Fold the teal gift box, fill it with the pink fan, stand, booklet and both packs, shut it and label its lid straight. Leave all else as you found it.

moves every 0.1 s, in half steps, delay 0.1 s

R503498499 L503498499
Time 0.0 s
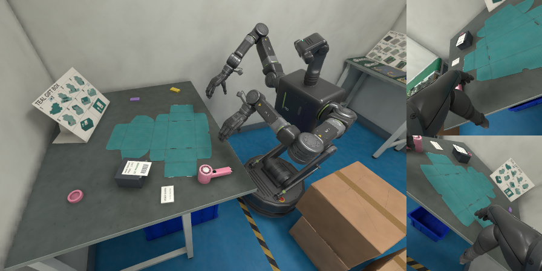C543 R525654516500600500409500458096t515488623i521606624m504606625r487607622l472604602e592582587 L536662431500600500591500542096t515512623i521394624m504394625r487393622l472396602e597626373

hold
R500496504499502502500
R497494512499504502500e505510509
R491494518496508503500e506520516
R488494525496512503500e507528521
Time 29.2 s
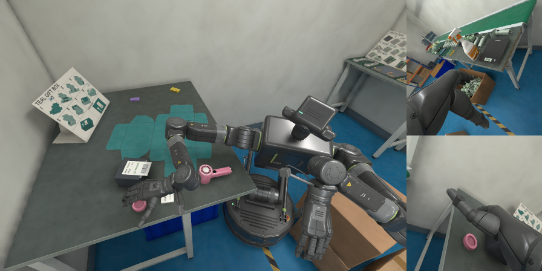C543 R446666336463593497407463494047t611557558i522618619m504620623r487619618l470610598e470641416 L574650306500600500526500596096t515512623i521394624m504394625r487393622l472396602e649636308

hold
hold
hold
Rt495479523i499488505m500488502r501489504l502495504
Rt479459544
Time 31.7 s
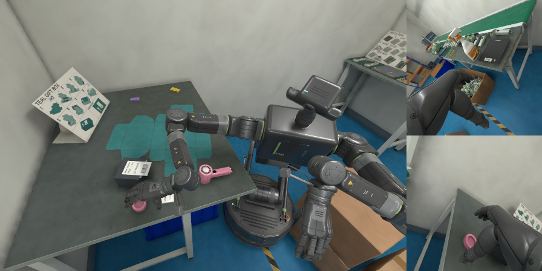C543 R445667336463593498408462494096t515488623i521606624m504606625r488607621l472604602e472627417 L574651306500600500527500596096t515512623i521394624m504394625r487393622l472396602e653629312

Re506456496 Le511478514
Re507456495 Le513476515
Re507456495 Le510476516
Re508456493 Le510476516
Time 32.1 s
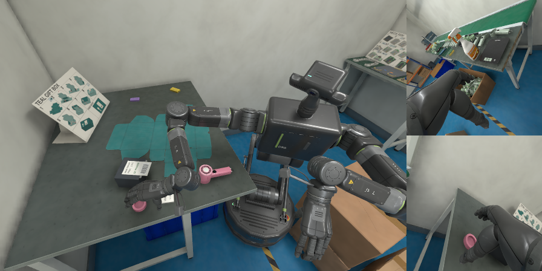C543 R445667336463593497408462494096t515488623i521606624m504606625r488607621l472604602e473618416 L574651306500600500526500596096t515512623i521394624m504394625r487393622l472396602e656624315

Re508456493 Le510476516
Re509458491 Le510476516
Re509458491 Le508476515
Re508462488 L504498502e508476515
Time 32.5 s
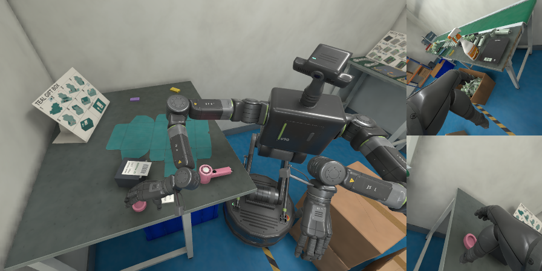C543 R445667336463593497408462494096t515488623i521606624m504606625r488607621l472604602e475610414 L574651306500600500527500596096t515512623i521394624m504394625r487393622l472396602e658619318

Re508464488 Le506476514
Re508464488 Le506476514
Re508466488 Le505476513
R504496502e508468488 Le505476513
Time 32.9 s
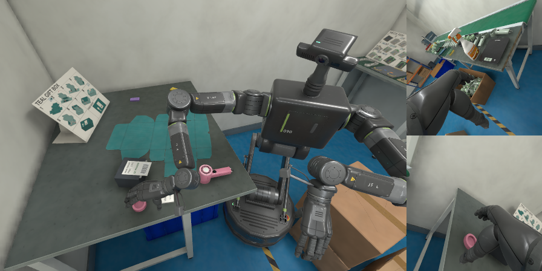C543 R445667336463593497408462494096t515488623i521606624m504606625r488607621l472604602e476602412 L574651306500600500526500596096t515512623i521394624m504394625r487393622l472396602e659614321

Re508468488 Le503476512
Re508470488 Le503476512
Re509470486 Le503476512
Re509470486 L502496501e503476512
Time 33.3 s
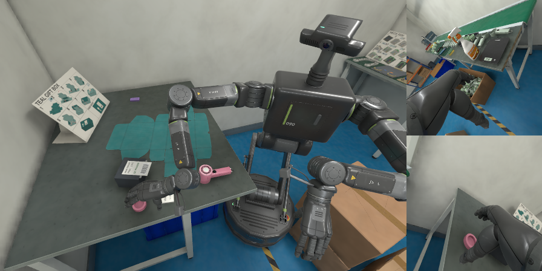C543 R445667336463593498408463494096t515488623i521606624m504606625r488607621l472604602e478596409 L574651306500600500526500596096t515512623i521394624m504394625r487393622l472396602e660609324

Re509472486 Le501476512
Re509474486 Le501478512
Re510472485 Le501476512
Re511472486 Le499474511
